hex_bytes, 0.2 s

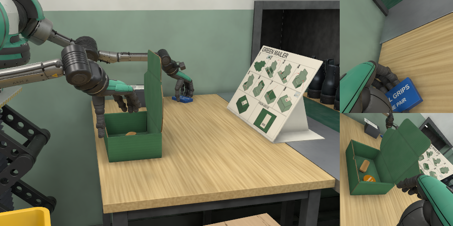R -135 291 907, 10 96 24, 41 -26 87, 96, tips 15 -12 123, 21 106 124, 4 107 125, -13 107 121, -27 101 104. L 65 446 1722, 0 100 1, -78 0 -63, 45, tips 15 -15 124, 21 -75 126, 4 -75 125, -13 -74 121, -28 -71 109. Base. Camera 1211, 0 29 96, 100 0 0

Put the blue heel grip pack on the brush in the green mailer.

800800800800800800000800800800800800800800800800800800800800800800800800800800800800AF2800800800800800800800800800800800800800800800800800800
